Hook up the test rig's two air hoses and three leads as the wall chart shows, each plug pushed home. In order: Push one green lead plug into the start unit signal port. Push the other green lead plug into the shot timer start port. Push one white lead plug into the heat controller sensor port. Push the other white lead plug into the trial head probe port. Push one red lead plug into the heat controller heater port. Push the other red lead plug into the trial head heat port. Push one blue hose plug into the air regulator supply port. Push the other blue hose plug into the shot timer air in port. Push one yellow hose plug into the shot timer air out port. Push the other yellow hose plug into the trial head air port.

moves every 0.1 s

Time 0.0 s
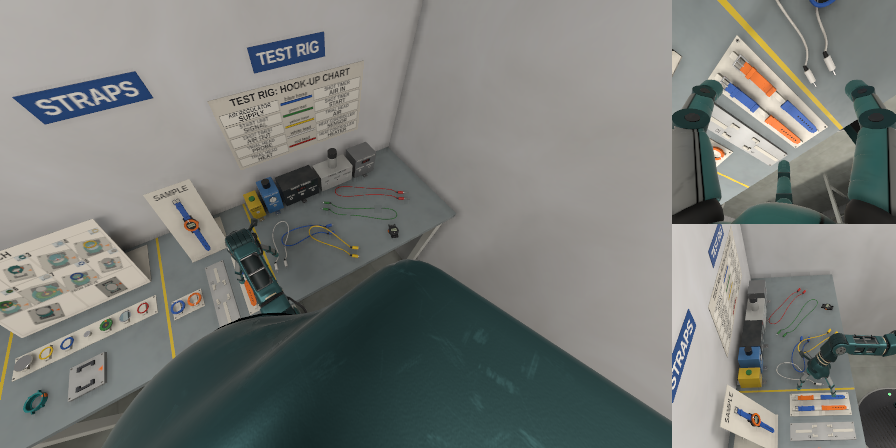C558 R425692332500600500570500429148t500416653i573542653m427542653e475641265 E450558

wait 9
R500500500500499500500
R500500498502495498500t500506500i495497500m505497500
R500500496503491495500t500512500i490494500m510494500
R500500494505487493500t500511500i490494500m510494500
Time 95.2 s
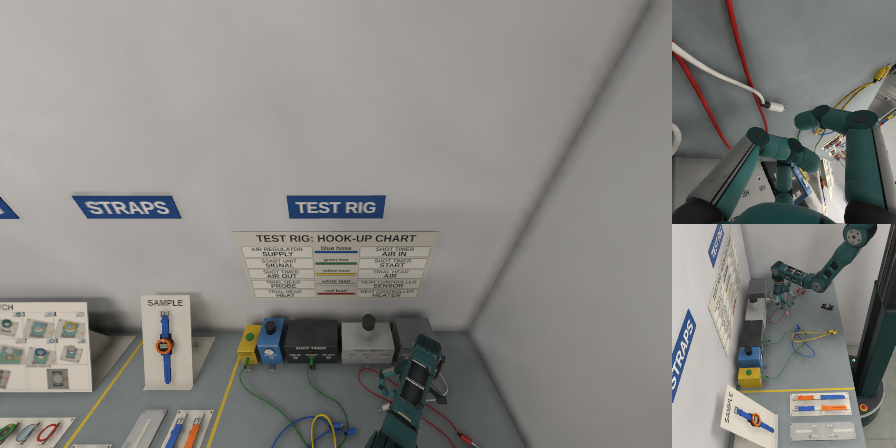C533 R543707318449582474428443460033t500530607i519511637m481511637e524646272 E500533

R500511500507488488500
R500512500507488488500
R500512500507488489500
R500513500507488490500
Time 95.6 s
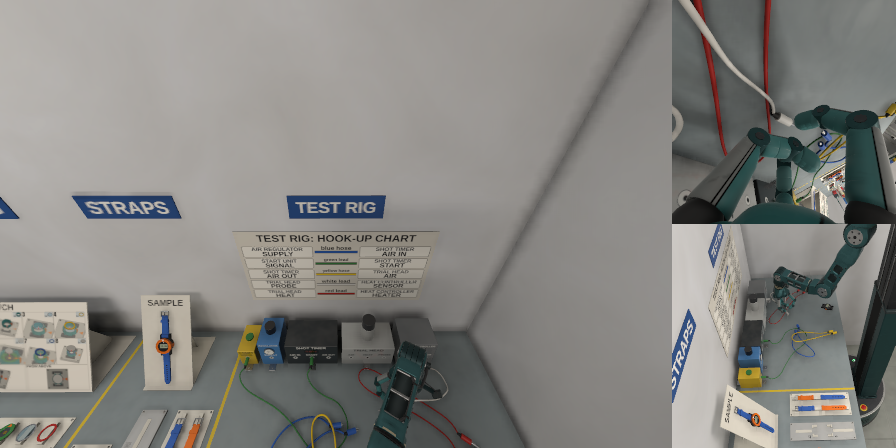C533 R544712318468591475429460443032t500529607i519511637m481511637e518650266 E500533

R500516500505491492500
R500518499
R500513500501499498500
hold
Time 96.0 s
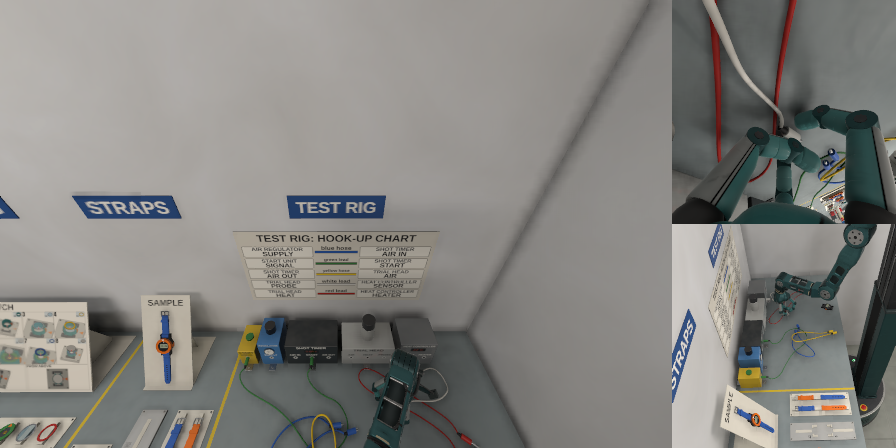C533 R544718318475594477430466437033t500530607i519511637m481511637e515652263 E500533

R500501500
hold
Ri490494503m510494503
hold
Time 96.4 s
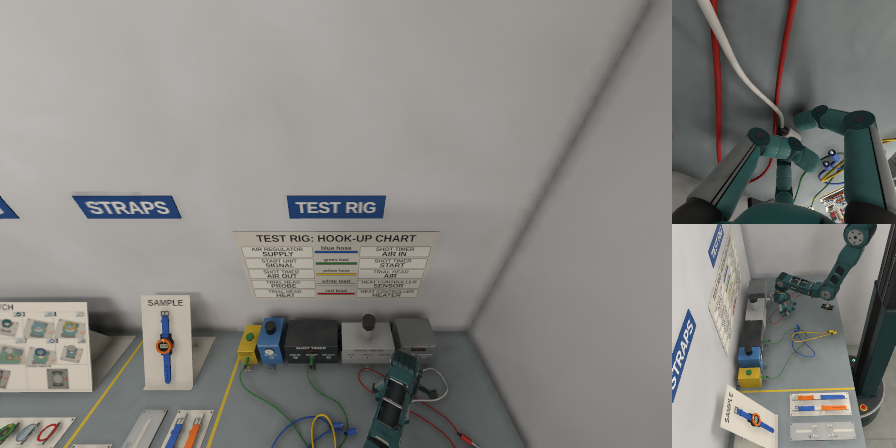C533 R544717318475594477430466437028t500529607i516509639m484509639e515652263 E500533

Ri485491491m515491492
Ri484491485m516491485
Ri487492487m513493487
Rm513494489
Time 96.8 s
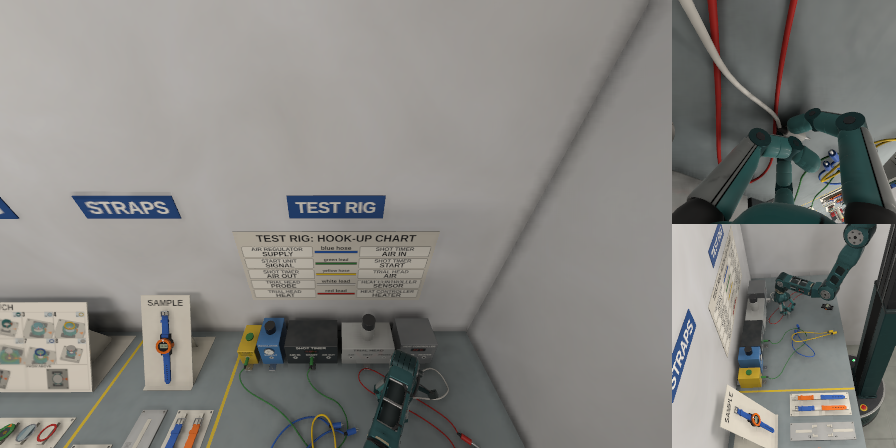C533 R544718318475594477430466437020t500529607i512507636m489506636e515652262 E500533

Rt500500499m513494490
Ri488493491m513494490
Rm513494490
Rm513494490
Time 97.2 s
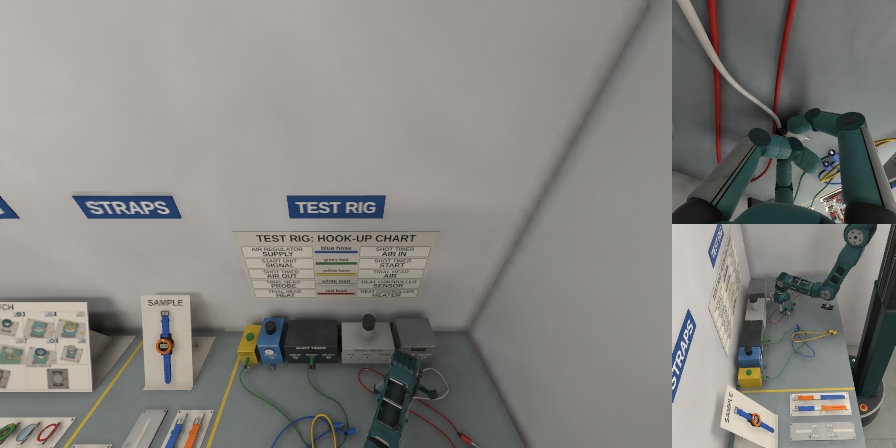C533 R544718318475594477430466437020t500529606i512507636m489506636e515652263 E500533

Rm513494490
hold
hold
R500491500497500504500
R500482500493500509500
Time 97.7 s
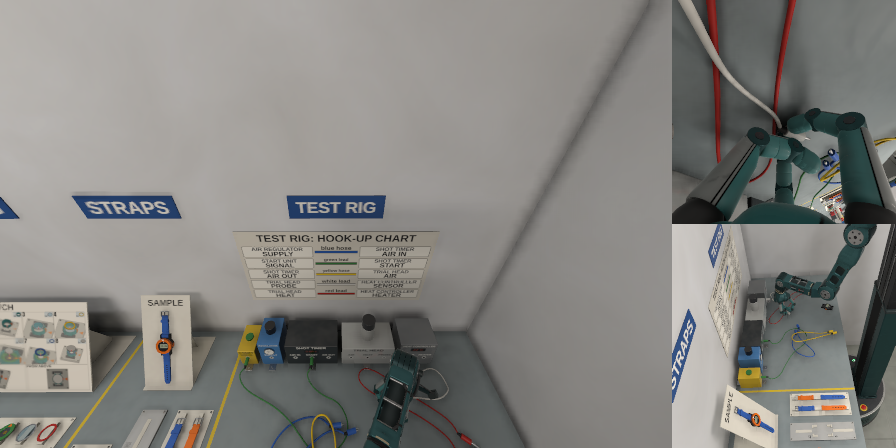C533 R544717318473593476431464438020t500529606i512507636m489506636e516651264 E500533

R501474501490502512500
R500474501489504513500
R501480501491510511500
R501489501494515508500
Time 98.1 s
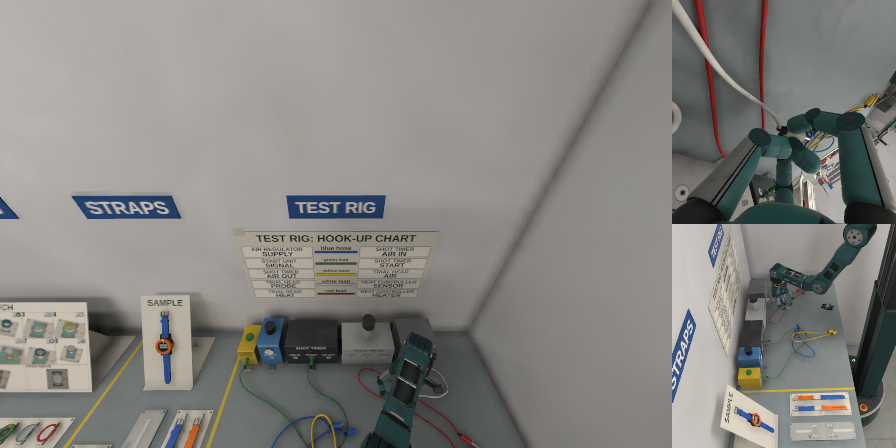C533 R544707318457584466434445448020t500529606i512507636m489506636e522647272 E500533

R501495501497519504500
R500498502499520502500
R500499502499520502500
R500499502500520502500
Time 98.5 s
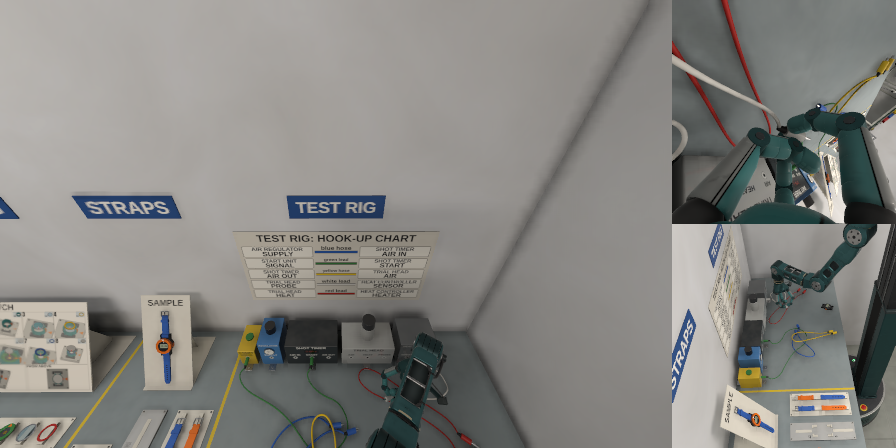C533 R544705319445580478426440469020t500529606i512507636m489506636e525646272 E500533

R501499503500520501500
R501500502501520500500
R500499502501520500500
R499499501501520500500
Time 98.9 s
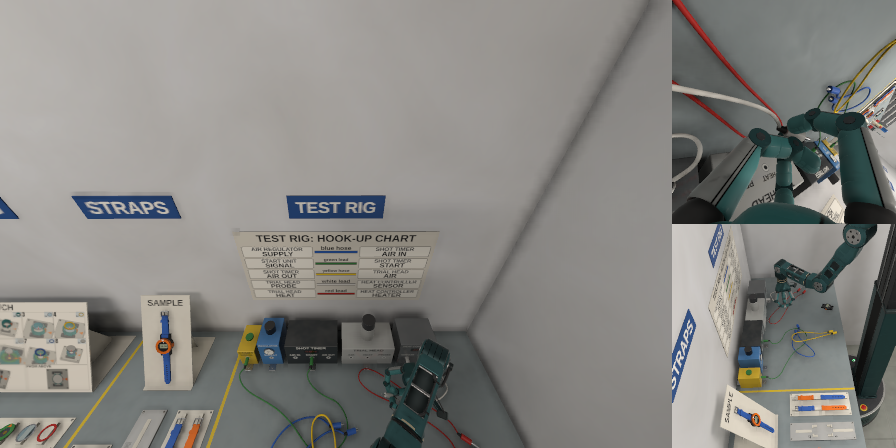C533 R544705320440580493421440488020t500529606i512507636m489506636e525647269 E500533

R500499502501520501500
R500500502501520501500
R500499503501519501500
R500499502501519500500
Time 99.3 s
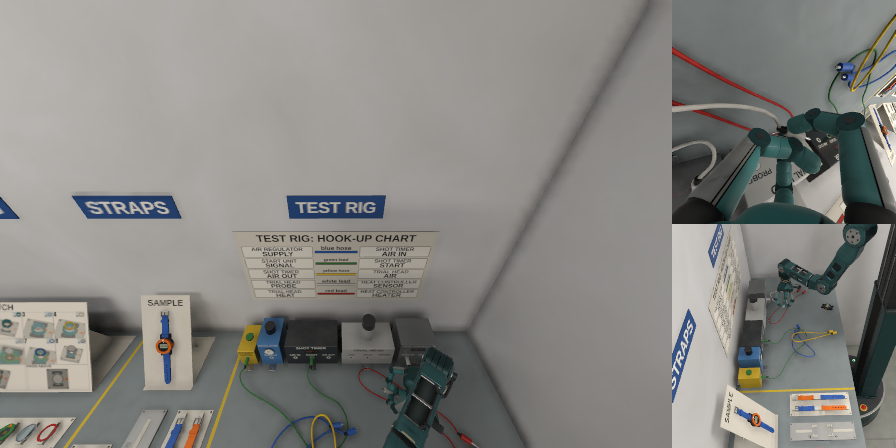C533 R544705322441579513422439513020t500529606i512507636m489506636e523649265 E500533

R500499502501520500500
R499500502500520501500
R499499503500520501500
R499499503501520501500
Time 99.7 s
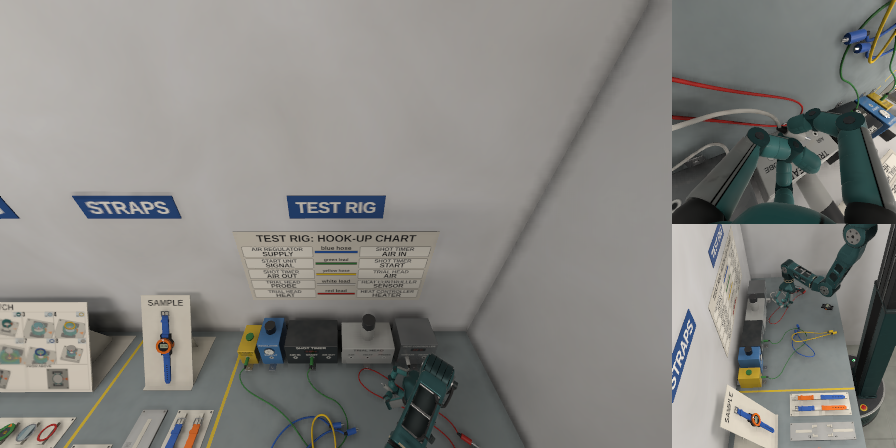C533 R544704324446579530429439534020t500529606i512507636m489506636e520651261 E500533

R500499503501520501500
R499499503500520501500
R499499503500520501500
R499499503500520501500
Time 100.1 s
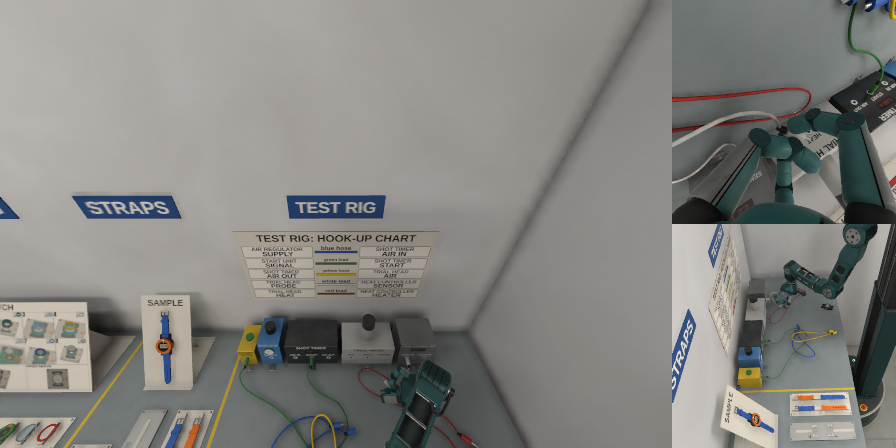C533 R544704325457578545442438552020t500529606i512507636m489506636e517653258 E500533

R499499503500520501500
R499499504500519501500
R499499504500519501500
R499499504500520501500
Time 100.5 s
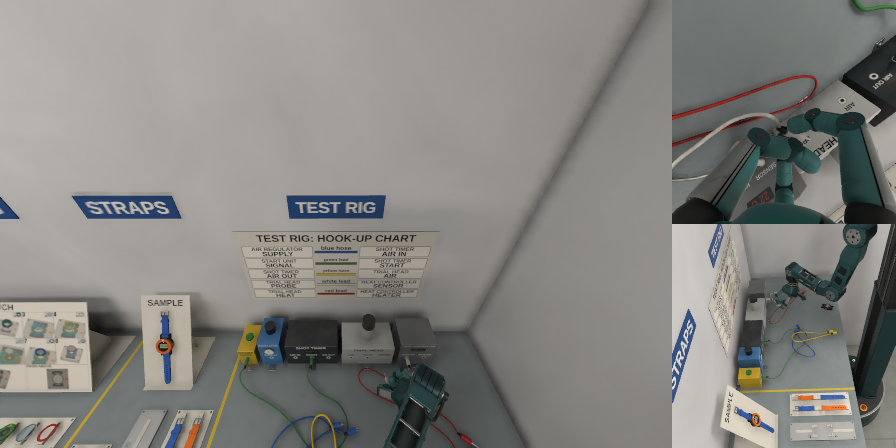C533 R544704327470578555459437566020t500529606i512507636m489506636e514654255 E500533

R499499504500520501500
R499499504499520502500
R499498505499520501500
R499499505498520501500
